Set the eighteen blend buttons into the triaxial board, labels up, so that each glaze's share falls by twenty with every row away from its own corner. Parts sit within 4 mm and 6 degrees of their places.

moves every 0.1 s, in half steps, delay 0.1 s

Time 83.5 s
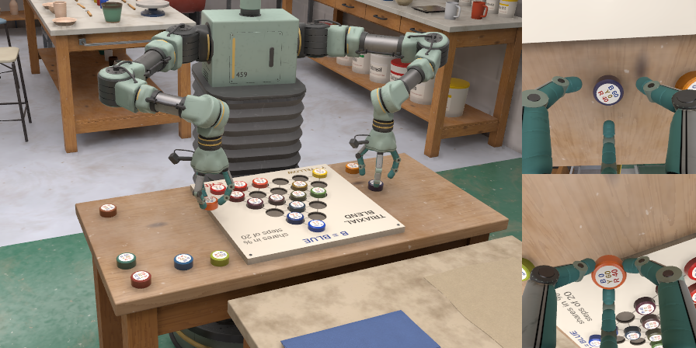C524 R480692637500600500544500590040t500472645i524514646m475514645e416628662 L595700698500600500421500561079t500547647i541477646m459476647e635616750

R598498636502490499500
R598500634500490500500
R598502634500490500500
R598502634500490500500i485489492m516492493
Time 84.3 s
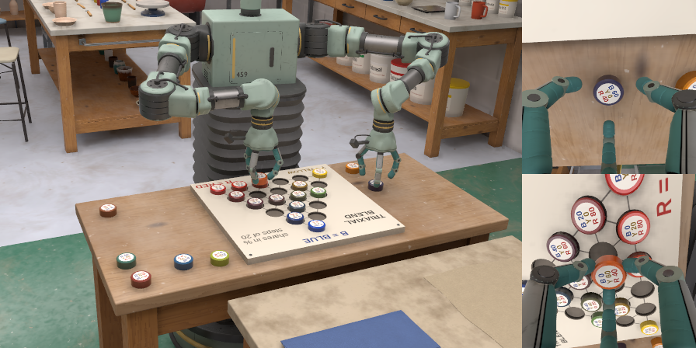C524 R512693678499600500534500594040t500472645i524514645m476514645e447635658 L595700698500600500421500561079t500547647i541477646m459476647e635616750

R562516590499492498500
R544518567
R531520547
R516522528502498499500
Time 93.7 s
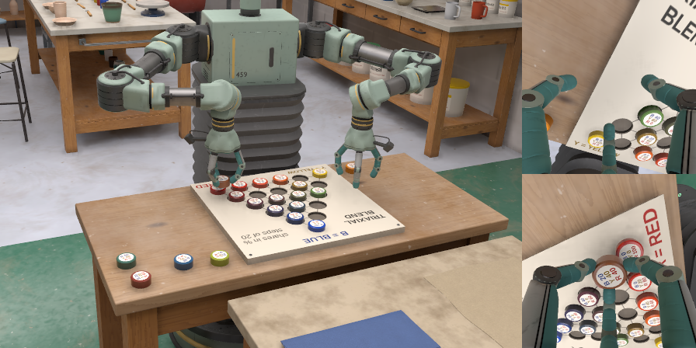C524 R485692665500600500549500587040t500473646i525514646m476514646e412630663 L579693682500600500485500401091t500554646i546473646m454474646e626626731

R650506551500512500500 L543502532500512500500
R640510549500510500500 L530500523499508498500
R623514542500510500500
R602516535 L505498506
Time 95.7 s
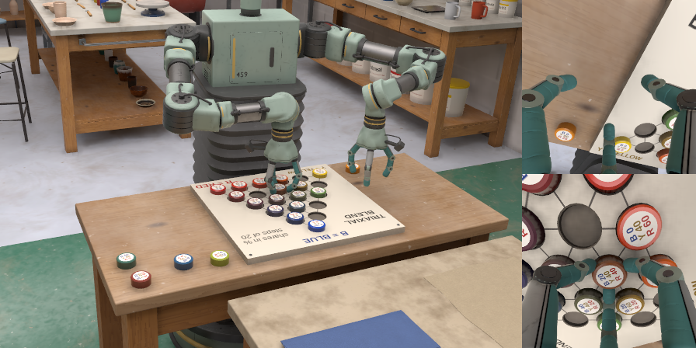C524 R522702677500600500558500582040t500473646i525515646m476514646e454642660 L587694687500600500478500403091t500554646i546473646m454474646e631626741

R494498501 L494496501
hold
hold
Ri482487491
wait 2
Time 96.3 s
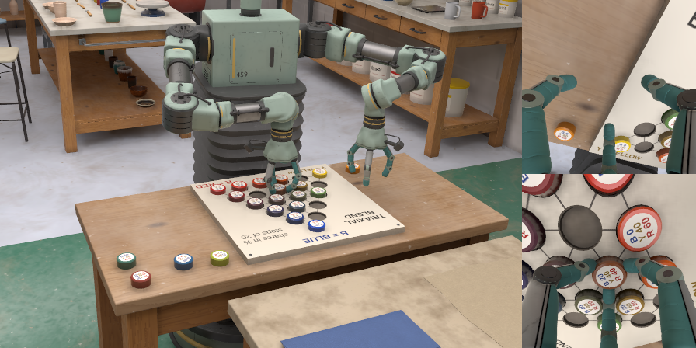C524 R522702677500600500558500582040t500473646i525515646m476514646e454642660 L586694687500600500478500403091t500554646i546473646m454474646e631626740

Rt500508498i490494497m509495497
Rt500501500i499500500m500500501
Rt500499500i501501500m499501500
R496496502t500498500i502501500m498501500
R498488501t500496499i503501499m497502499 L498498501
R496476500t500491500i507504500m493504500
R489464497t500484500i514508500m486508500
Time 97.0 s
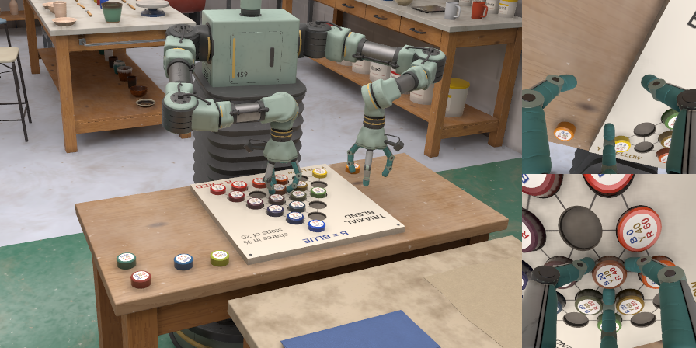C524 R522702677500600500558500581048t500469646i528516646m472516646e454641660 L586694687500600500478500403091t500554646i546473646m454474646e631626740

R478460491500504500500t500479500i518510500m482511500
R456462480500508500500m486508500
R435466466500512500500i508504500
R407472451500516500500
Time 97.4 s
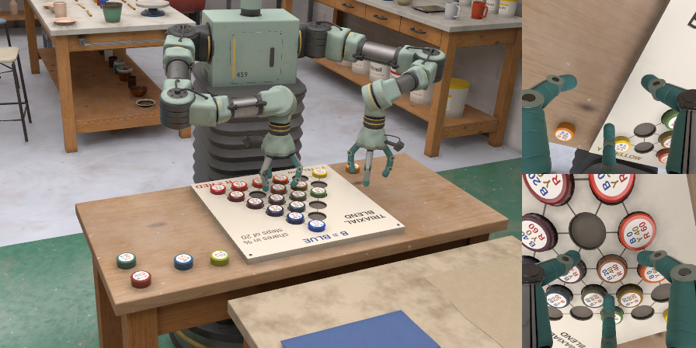C524 R518696675500600500560500580088t500447647i545526646m455526646e448638659 L587694687500600500478500403091t500554646i546473646m454474646e631626740

R386476440500520500500
R368482431500522500500
R356486426500526500500
R350488422500526500500
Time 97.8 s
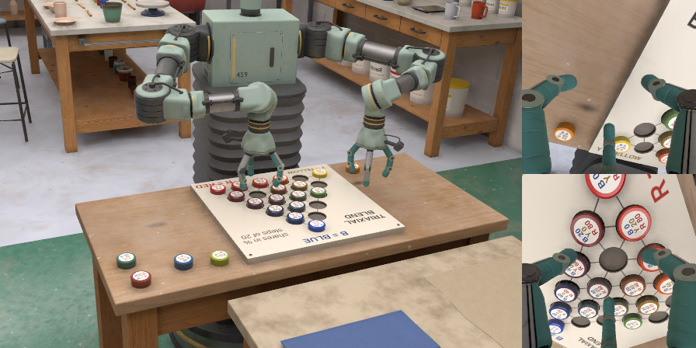C524 R501693666500600500568500573092t500446646i546527647m454527646e428635660 L586694687500600500478500403091t500554646i546473646m454474646e631626740

R347490422500528500500
R348492419500526500500
R348494419500528500500
R347496422500526500500
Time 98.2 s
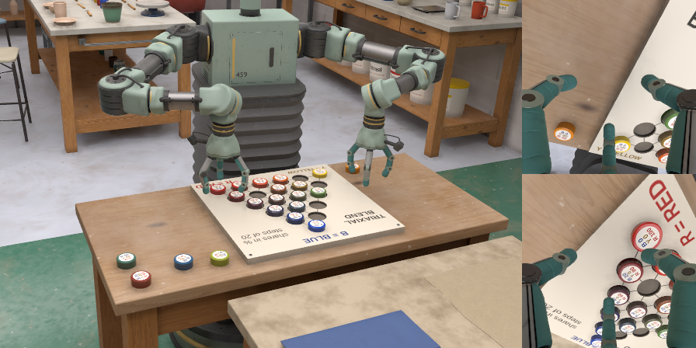C524 R477692653500600500578500563092t500446646i546527647m453527646e405632667 L586694687500600500478500403091t500554646i546473646m454474646e631626740

R347496422498528501500
R347496422498526501500
R349496421498528501500
R349498421500528500500
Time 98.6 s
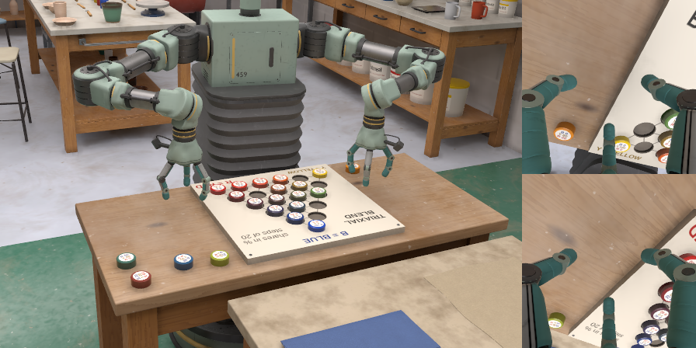C524 R453692640500600500586500551092t500446646i546527647m453527646e390629676 L586694687500600500478500403091t500554646i546473646m454474646e631626740

R349500421500528500500
R349502421500526500500
R349502421498526501500
R349502421498526501500
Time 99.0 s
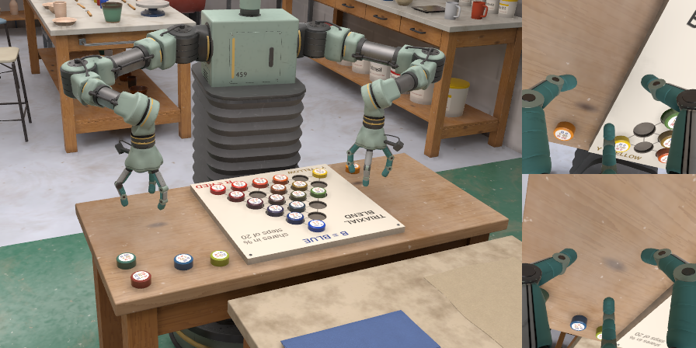C524 R432692629501600501592499539092t500446646i546527647m453527646e384628680 L586694687500600500478500403091t500554646i546473646m454474646e631626740

R351502421498526501500
R356502426498526501500
R364504428499526503500
R380504438499522503500
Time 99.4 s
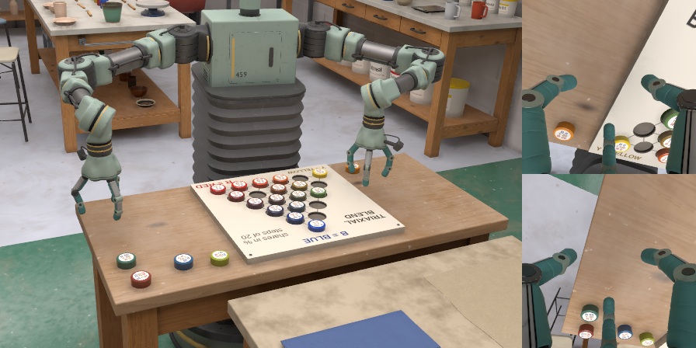C524 R406693615501600500597499524092t500446646i546527647m453527646e383627681 L586694686500600500478500403091t500554646i546473646m454474646e631626740

R399502449499518503500
R427500463498514501500
R451498476
R474498489498506501500
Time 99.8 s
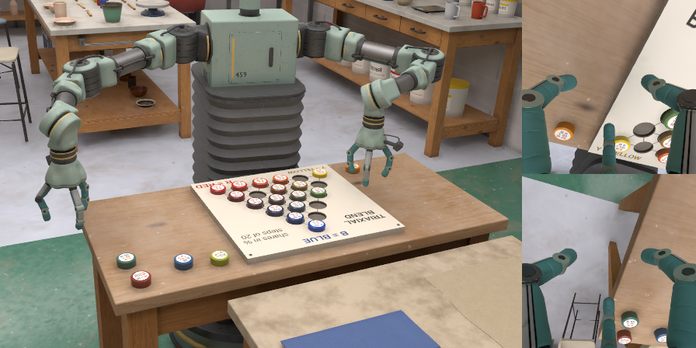C524 R390694606501600501599499514092t500446646i546527647m453527646e388628677 L586694686500600500478500403091t500554646i546473646m454474646e631626740

hold
hold
hold
hold
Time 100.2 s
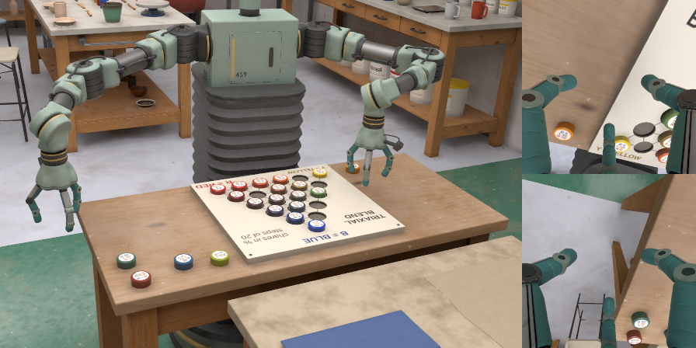C524 R388694605500600500599500512092t500446646i546527647m453527646e389628676 L586694687500600500478500403091t500554646i546473646m454474646e631626740

hold
hold
hold
R505496504
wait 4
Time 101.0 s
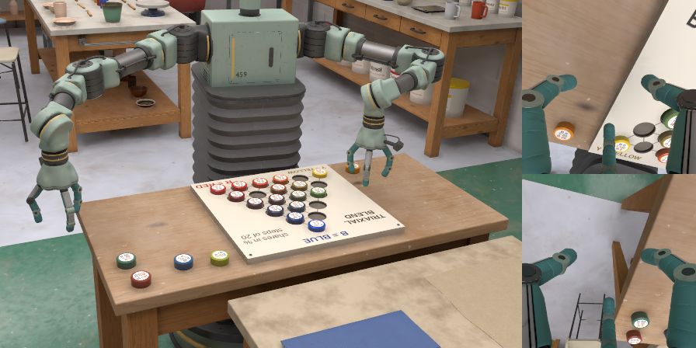C524 R388694605500600500599500512092t500446646i546527647m453527646e389628676 L586694686500600500478500403091t500554646i546473646m454474646e631626740

B499496507
B498489520
R502496504 B497480537
B497472551
B496466562
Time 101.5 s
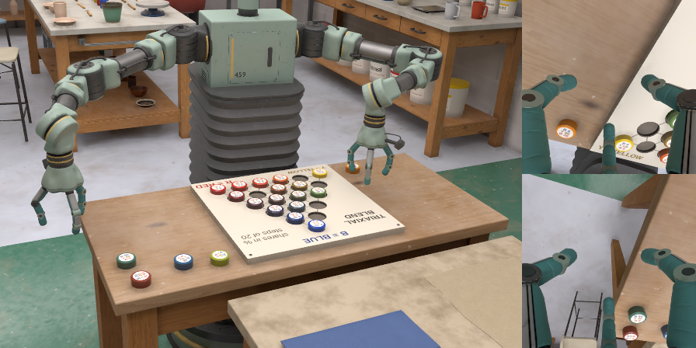C524 R396693598500600500598500519092t500446646i546527647m453527646e391628666 L587694693500600500484500401091t500554646i546473646m454474646e627626752

B495461570
B495459575
B496458576
B496460573
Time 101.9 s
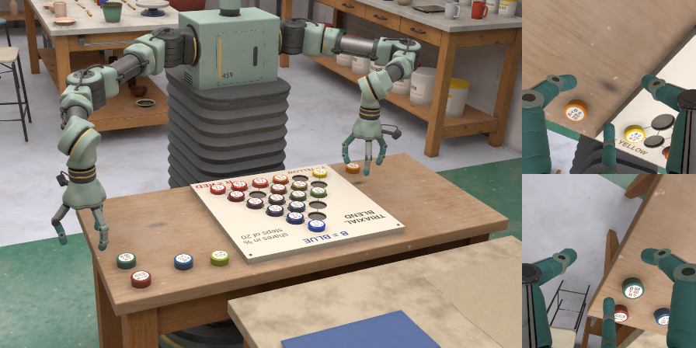C524 R416694578500600500592500538092t500446646i546527647m453527646e400628644 L585694709500600500504500400091t500554646i546473646m454474646e612626776

B496463567
B496469557
B497476544
B498485528
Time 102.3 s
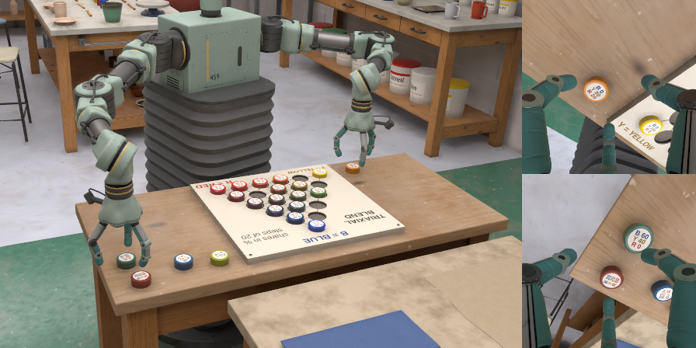C524 R438694564500600500584500554092t500446646i546527647m453527646e410628627 L581694723500600500522500403091t500554646i546473646m454474646e597626793

B499494512
hold
hold
hold
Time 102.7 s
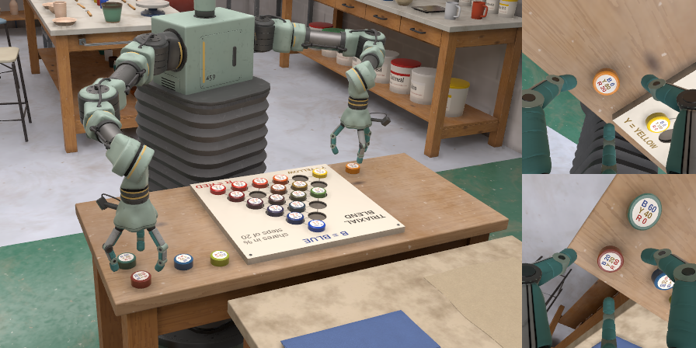C524 R443694562500600500582500557092t500446646i546527647m453527646e411627625 L581694726500600500526500403091t500554646i546473646m454474646e595626795

hold
hold
hold
hold
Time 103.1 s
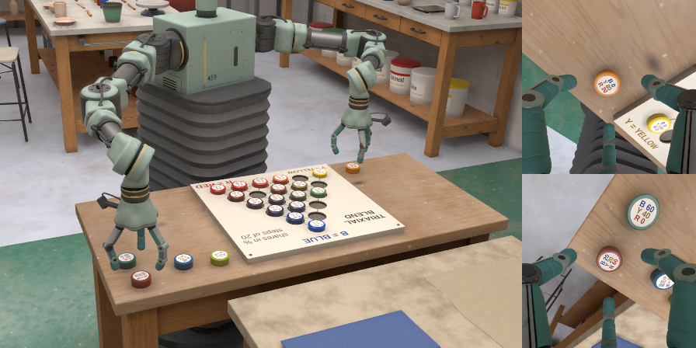C524 R443694562500600500582500557092t500446646i546527647m453527646e411628625 L580694726500600500525500403091t500554646i546473646m454474646e595626795

hold
R505520504t500505500i496498500m504498500
R509546504t500512500i490494500m511494500
R509564504t500512500i490494500
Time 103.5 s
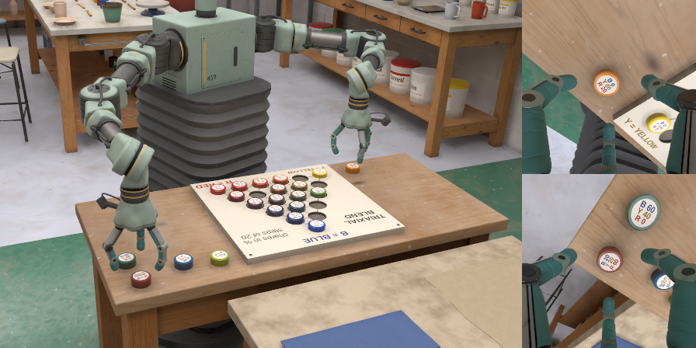C524 R443694562500600500582500557090t500447646i546526647m454526646e411628625 L580694726500600500525500403091t500554646i546473646m454474646e595626795

R506562503t500512500i490494500m510494500
R502542504t500512500i490494500m510494500
Rt500512500i489494500m510494500
R500504504t500510500i489494500m510494500
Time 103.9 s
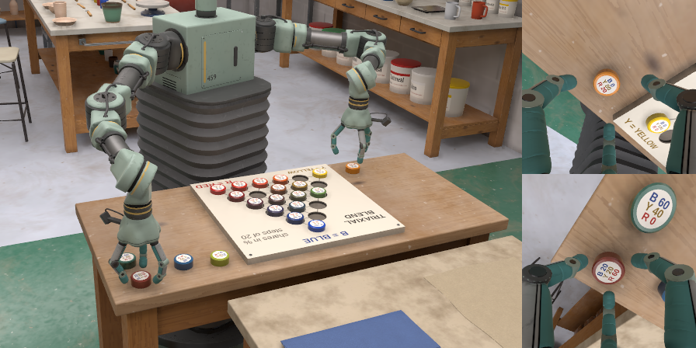C524 R444705562500600500582500557056t500465647i532518647m468518647e414633626 L580694726500600500526500403091t500554646i546473646m454474646e595626795

Rt500504499i495497499m505497499
Rt500507497i490494496m510494496
Rt500512495i484491493m516491493
R499488503t500514495i483491493m517491493
R500478504t500513495i484491493m516491493
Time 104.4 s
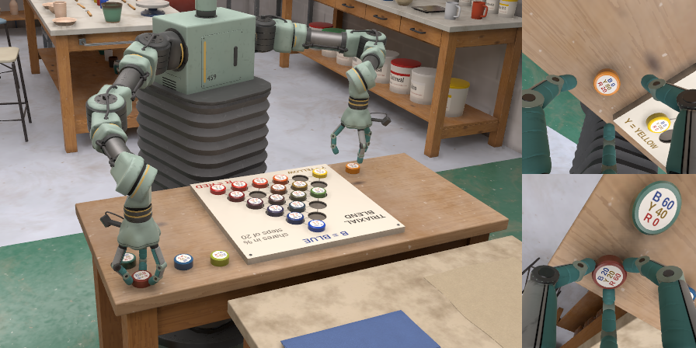C524 R444705562500600500582500557041t500472646i524514646m475514646e414634626 L580694726500600500526500403091t500554646i546473646m454474646e595626795

R505462513500496500500
R511454526500492500500
R524448546500484500500
R534450566500478500500
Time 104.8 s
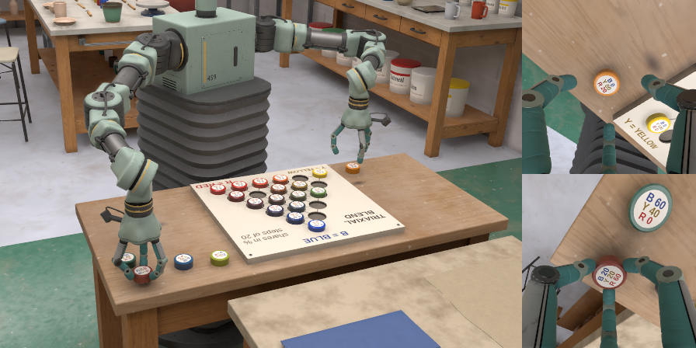C524 R445701564500600500581500559040t500473645i524514646m475514646e410630626 L580694726500600500526500403091t500554646i546473646m454474646e595626795

R550452593500468500500
R563456614500460500500
R575466632500452500500
R581476643500448500500
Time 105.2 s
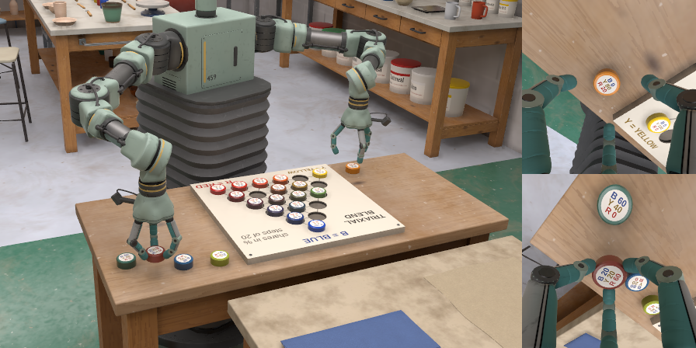C524 R452694575500600500572500570040t500473645i524514646m475514646e404628627 L580694726500600500526500403091t500554646i546473646m454474646e595626795

R584486650500446500500
R585490652502446499500
R583492653502446499500
R583494653502444499500
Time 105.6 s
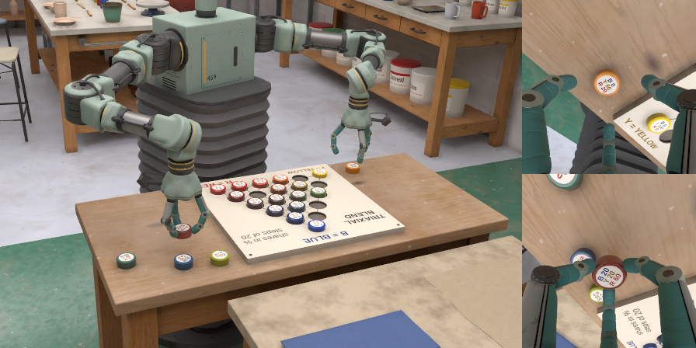C524 R467692600500600499546501589040t500473645i524514646m475514646e402627627 L580694726500600500526500403091t500554646i546473646m454474646e595626795

R585496652502444499500
R585498652502444499500
R585500652500446500500
R584500650500446500500
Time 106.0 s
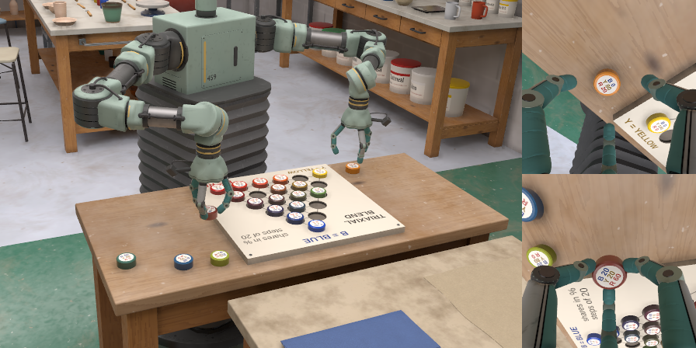C524 R480692624500600500517500598040t500473645i524514646m475514646e411629625 L580694726500600500526500403091t500554646i546473646m454474646e595626795

R584502650500446500500
R582504649500446500500
R580506646502446499500
R575510637502450499500
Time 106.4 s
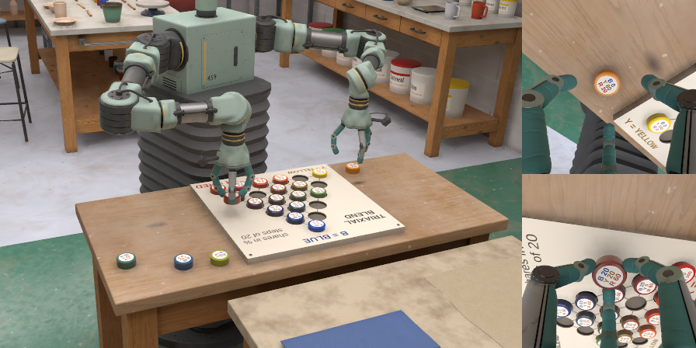C524 R492692644500600499492501600040t500473645i524514646m475514646e425631624 L581694726500600500526500403091t500554646i546473646m454474646e595626795

R567512621503456501500
R555516602500464500500
R540518574500472500500
R527522552500480500500
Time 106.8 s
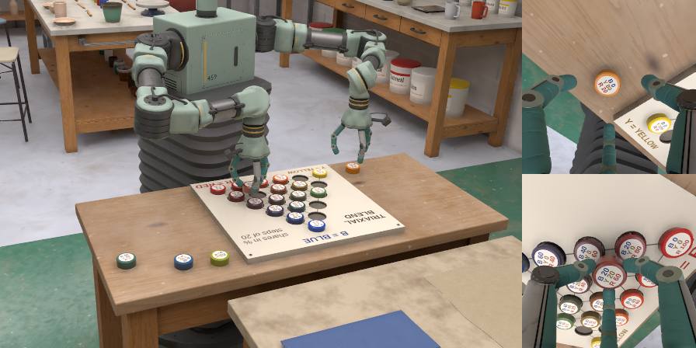C524 R505695665500600500465500594040t500473645i524514646m475514646e448635627 L581694727500600500525500403091t500554646i546473646m454474646e595626795

R513524529i485490493m515490493
R506524515
R500524504
R498522501
